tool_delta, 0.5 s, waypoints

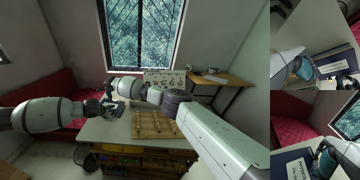R -235 519 671, 2 100 0, -43 1 90, 8, tips 24 38 132, 27 79 135, 9 54 85. L -168 497 523, 25 25 94, -19 -94 30, 0, tips 22 -43 153, 24 -72 155, 9 -54 93. Base. Head 0 32. Camera 573, 0 53 85, 100 0 0

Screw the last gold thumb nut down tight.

R499502501499501484492t503523491i504479490m500500503 L503493501500500500508t500500500i498483503m500500500 B500500500 E500501
